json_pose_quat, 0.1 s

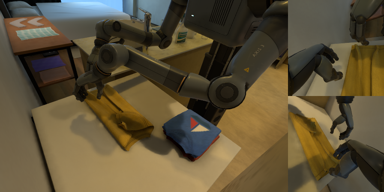R 512 -205 878, 3 2 -100, 70 72 4, 41, tips 17 18 124, 26 75 125, 6 75 125, -15 75 121. L 580 -69 880, 2 -1 -100, -85 52 -3, 40, tips 16 -19 124, 26 -75 124, 6 -76 125, -15 -75 121. Base. Camera 615 430 1274, -38 -67 -64, -89 45 6
{"right": {"position": [0.512, -0.205, 0.878], "rotation": [0.012, 0.376, 0.926, 0.015], "gripper": 0.041, "thumb": [0.017, 0.018, 0.124], "index": [0.026, 0.075, 0.125], "middle": [0.006, 0.075, 0.125], "ring": [-0.015, 0.075, 0.121]}, "left": {"position": [0.580, -0.069, 0.880], "rotation": [0.008, -0.487, 0.873, -0.010], "gripper": 0.040, "thumb": [0.016, -0.019, 0.124], "index": [0.026, -0.075, 0.124], "middle": [0.006, -0.076, 0.125], "ring": [-0.015, -0.075, 0.121]}, "base": [0.000, 0.000, 0.000]}

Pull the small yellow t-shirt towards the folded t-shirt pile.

{"right": {"position": [0.508, -0.206, 0.878], "rotation": [0.007, 0.356, 0.934, 0.011], "thumb": [0.017, 0.019, 0.124]}, "left": {"position": [0.584, -0.086, 0.880], "rotation": [0.007, -0.441, 0.897, -0.010], "gripper": 0.041, "thumb": [0.017, -0.018, 0.123], "ring": [-0.015, -0.076, 0.121]}}
